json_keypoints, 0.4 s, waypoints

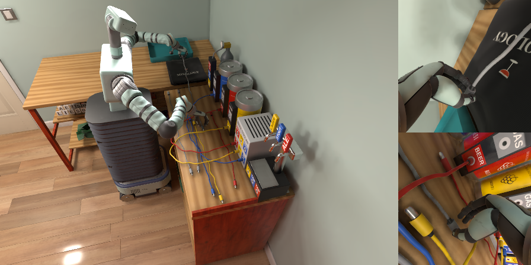R 470 -250 31, 6 -31 -95, 100 2 6, 20, tips 12 23 104, 20 55 105, 5 55 105. L 478 425 134, 0 32 -95, -100 1 0, 11, tips 13 -27 105, 20 -50 106, 5 -50 104. Base. Camera 204 -1322 1114, 15 67 -72, 97 -23 -1
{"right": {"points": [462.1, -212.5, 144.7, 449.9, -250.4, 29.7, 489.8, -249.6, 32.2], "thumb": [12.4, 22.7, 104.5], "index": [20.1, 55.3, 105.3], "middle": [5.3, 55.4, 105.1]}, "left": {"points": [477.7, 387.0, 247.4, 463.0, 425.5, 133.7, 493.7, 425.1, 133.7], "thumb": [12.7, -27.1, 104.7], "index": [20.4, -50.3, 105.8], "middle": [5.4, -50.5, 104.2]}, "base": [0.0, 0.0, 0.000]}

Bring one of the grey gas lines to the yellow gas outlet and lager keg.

{"right": {"points": [462.3, -211.8, 125.4, 450.0, -249.8, 10.5, 490.0, -249.0, 13.0], "thumb": [12.7, 22.8, 105.3], "index": [19.8, 56.1, 104.5], "middle": [5.3, 55.3, 105.1]}, "left": {"points": [477.7, 386.8, 247.6, 468.3, 425.2, 133.9, 488.3, 425.0, 133.9], "thumb": [15.2, -44.1, 99.2], "index": [18.4, -40.1, 102.3], "middle": [5.3, -43.6, 101.3]}}
